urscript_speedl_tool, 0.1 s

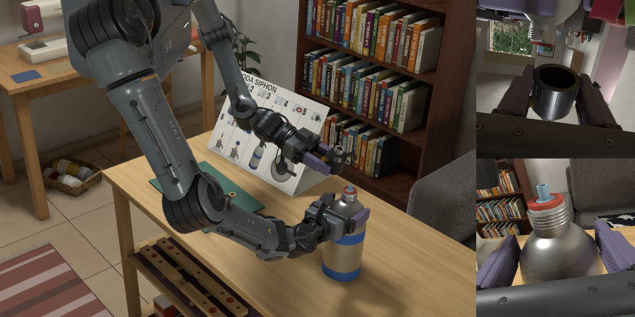R 274 864 1230, 67 7 74, 74 0 -67, 91. L 237 782 1297, 75 18 -64, 65 0 76, 51. Base. Camera 1847, 0 51 86, 100 0 0

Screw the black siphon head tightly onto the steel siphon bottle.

speedl(in_tool([0.000, 0.000, 0.000, 0.00, 0.00, 0.00]), a=5) # right
rq_move(36) # right
speedl(in_tool([-0.068, -0.062, 0.182, 0.48, -0.77, 0.03]), a=5) # left
rq_move(143) # left
set_base([0.000, 0.000, 0.00])
